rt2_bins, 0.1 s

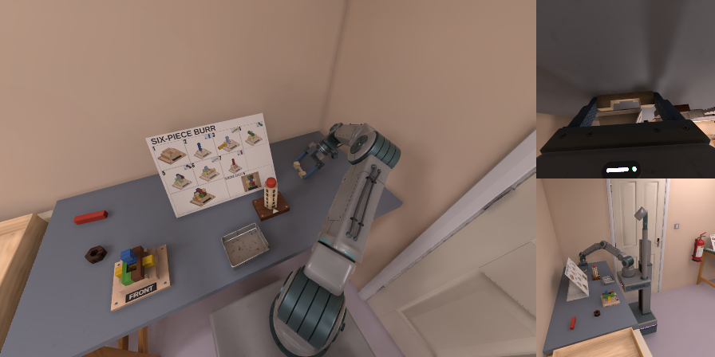R 562 -282 16, 5 71 -71, -100 7 0, 95. Base. Camera -2 119 635, 65 -27 -71, -39 -92 0

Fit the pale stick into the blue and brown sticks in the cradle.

0 126 126 135 120 129 123 58 128 128 128
